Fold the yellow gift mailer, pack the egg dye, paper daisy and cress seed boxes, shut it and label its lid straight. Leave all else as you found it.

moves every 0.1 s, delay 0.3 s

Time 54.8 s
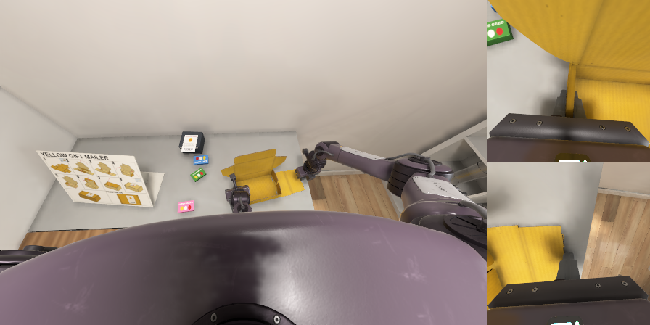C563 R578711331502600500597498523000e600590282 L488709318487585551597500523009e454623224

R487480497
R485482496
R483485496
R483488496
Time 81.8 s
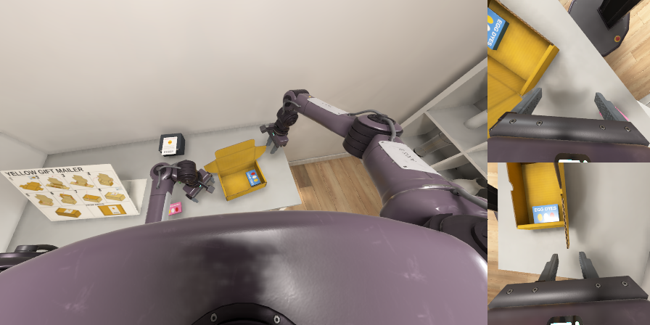C563 R533678358481598490464502593040e575580303 L451688305508600499436504424104e438624231

L449504480501525503500e476496484
L452513482501521503500e457491478
L458522484501516502500e446486477
L470524488501509501500e454485485
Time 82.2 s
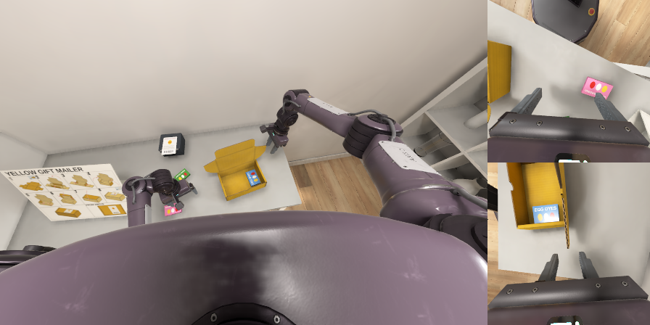C563 R533678358481598490464502593040e574580303 L428689296503600499411502455104e438624223

L483521492
L493512496
hold
hold
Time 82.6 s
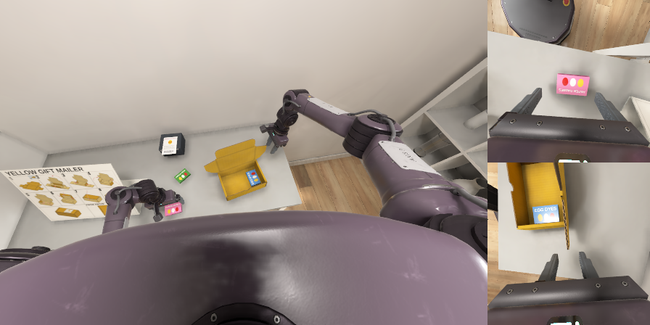C563 R533678358482598490464502593040e575580304 L412698291501600499404500473104e419619214

hold
hold
hold
L501500499
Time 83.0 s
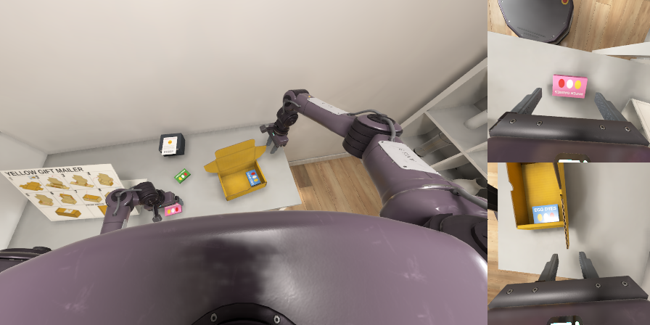C563 R533678358481598490464502593040e574580304 L411700290500600500404500473104e416617213

L502500499
hold
hold
hold
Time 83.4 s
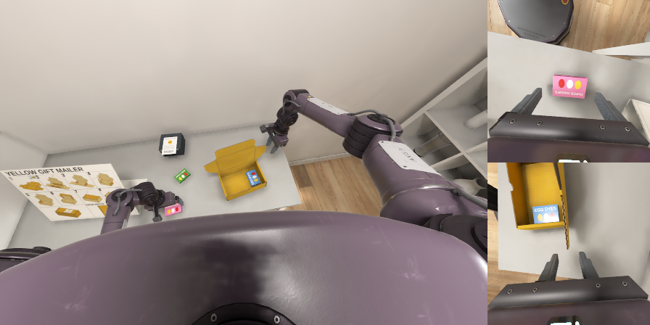C563 R533678358482598490464502593040e575580304 L411700290501600500404500473104e416617213

L500512498
L499524497501501501500
L498526497
L499520498500500500497
L500510499500500500496
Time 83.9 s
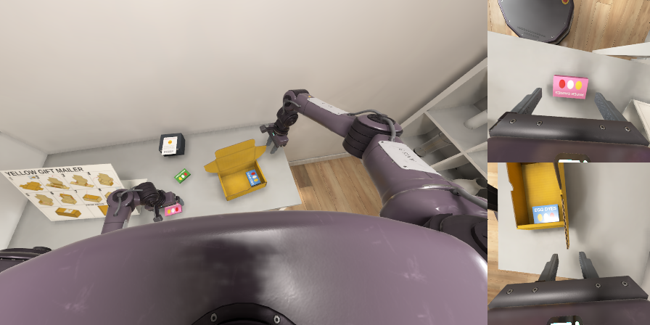C563 R533678358481598490464502593040e575580304 L411702290500600499404500473104e415617213

hold
hold
L501499499
L501500499500500500497
